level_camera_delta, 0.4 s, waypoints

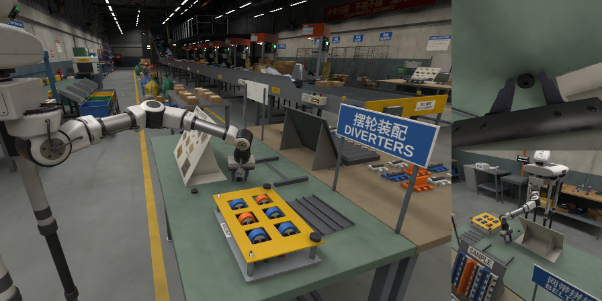R 57 519 995, -5 93 35, -99 -1 -11, 45. Base. Camera 534, 0 36 93, 100 1 0

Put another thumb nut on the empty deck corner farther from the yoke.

R500500500500500500455 B500500500
